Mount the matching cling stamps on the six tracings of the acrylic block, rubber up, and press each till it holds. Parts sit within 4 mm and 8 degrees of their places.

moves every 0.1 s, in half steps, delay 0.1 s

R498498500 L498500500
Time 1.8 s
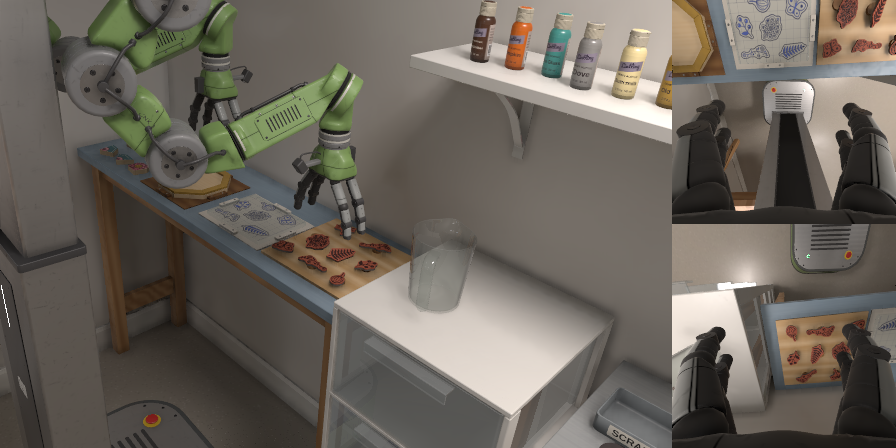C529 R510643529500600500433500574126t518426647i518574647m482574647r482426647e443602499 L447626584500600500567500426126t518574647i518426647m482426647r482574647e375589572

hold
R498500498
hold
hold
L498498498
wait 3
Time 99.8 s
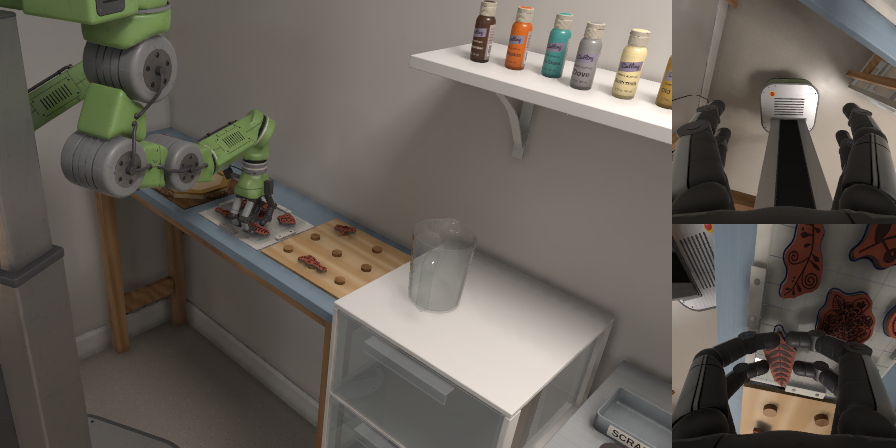C529 R465690597498600494549506587004t519489627i518509629m482517629r482475632e433621531 L385657588500600500595500468126t518574647i518426647m482426647r482574647e328620543

hold
hold
hold
hold
hold
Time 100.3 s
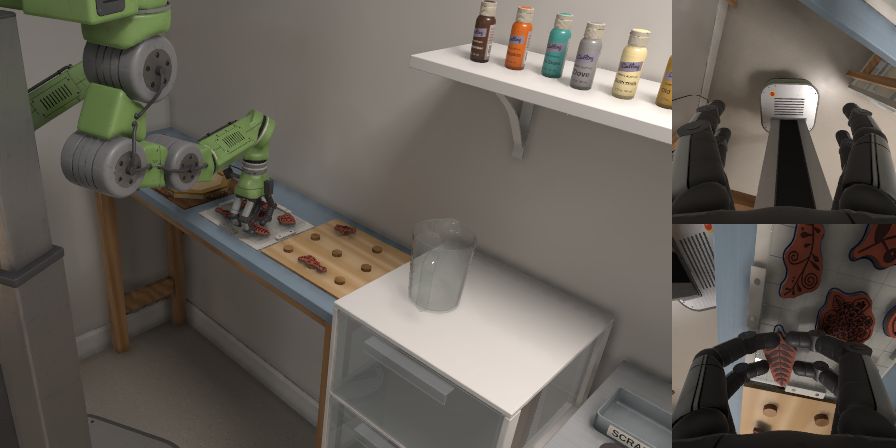C529 R465690597498600494549506587004t519489627i518509629m482517629r482475632e433621531 L385657588500600500595500468126t518574647i518426647m482426647r482574647e328620543

hold
hold
hold
hold
hold
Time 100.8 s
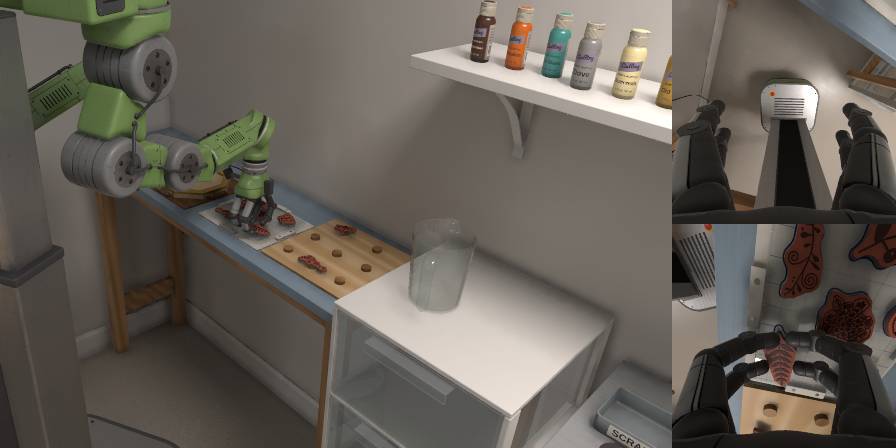C529 R465690597498600494549506587004t519489627i518509629m482517629r482475632e433621531 L385657588500600500595500468126t518574647i518426647m482426647r482574647e328620543

hold
hold
R497500496
R497496496e500510498 Le500498500
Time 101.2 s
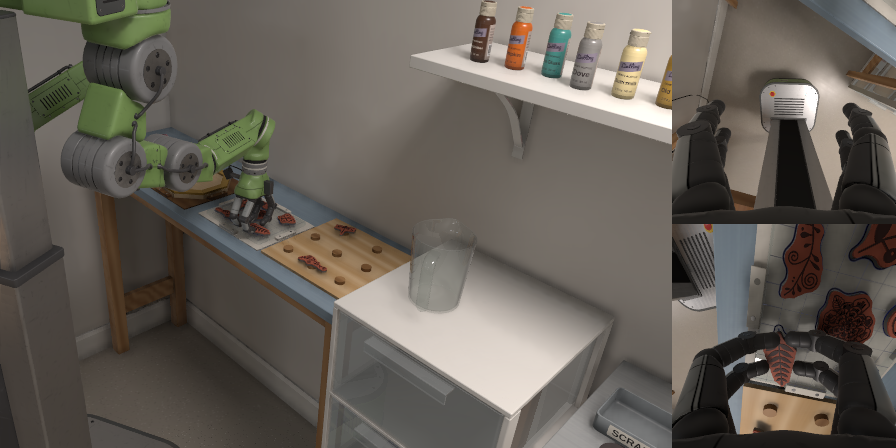C529 R465690597498600494549506587004t519489627i518509629m482517629r482475632e433621531 L385657588500600500595500468126t518574647i518426647m482426647r482574647e328620543

R496496499e500510498
R494498501e498508500
Re500506502
R498502500
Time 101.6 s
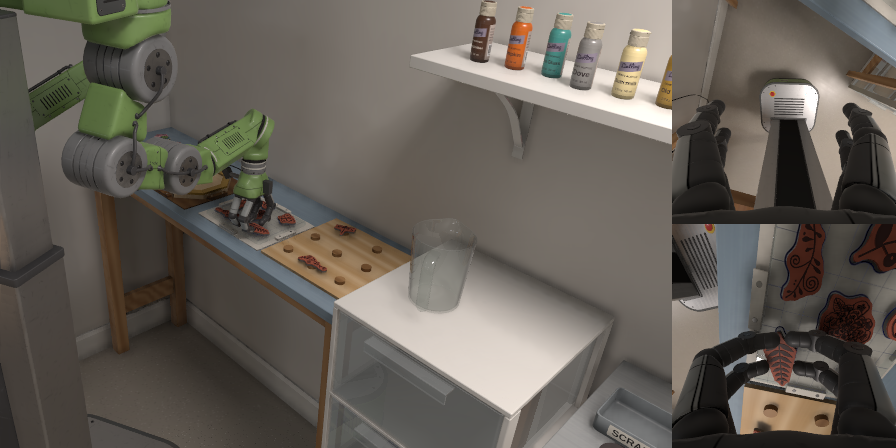C529 R464690597498600494549506587004t519489627i518509629m482517629r482475632e433623531 L385657588500600500595500468126t518574647i518426647m482426647r482574647e328620543

hold
hold
hold
hold
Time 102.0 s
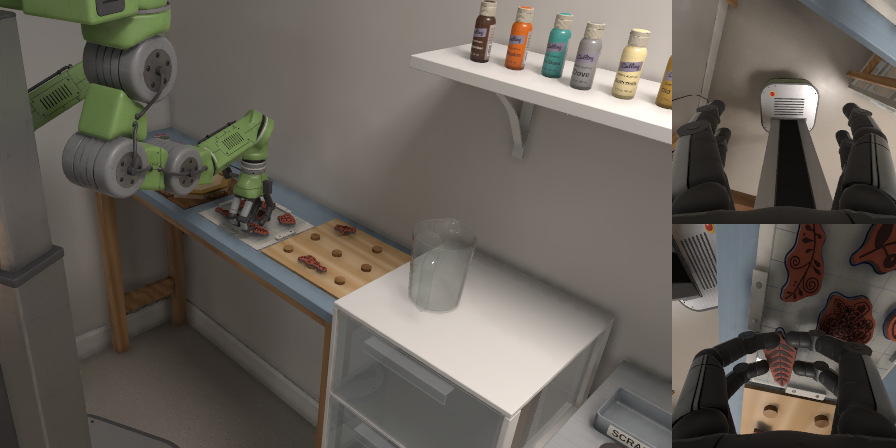C529 R464690597498600494549506587004t519489627i518509629m482517629r482475632e433623531 L385657588500600500595500468126t518574647i518426647m482426647r482574647e328620543

hold
hold
hold
Rt500499500i500494496m500494497r500514494
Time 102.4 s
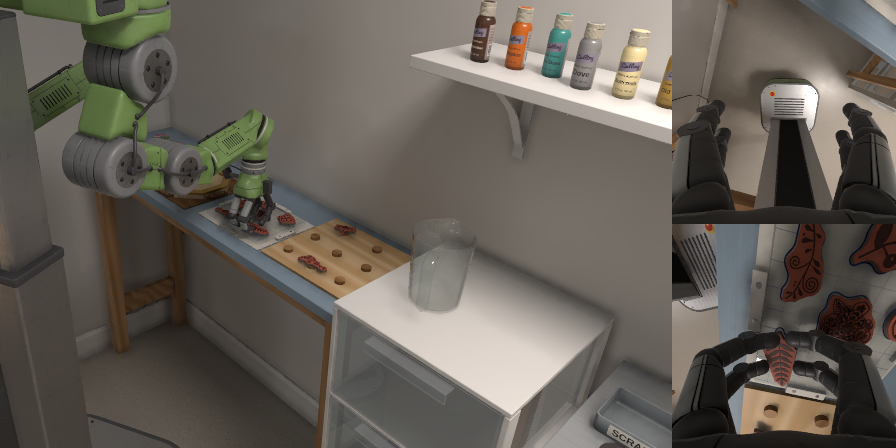C529 R464690597498600494549506587004t519489627i518509630m482517629r482475632e433623531 L385657588500600500595500468126t518574647i518426647m482426647r482574647e328620543

R498498498t500494502i500502499m500500499r500509496
R498496498t500487503i500513501m500507501r500501498
R500492498t500485503i500518501m500510501r500497499
R500488500t500489502m500510501
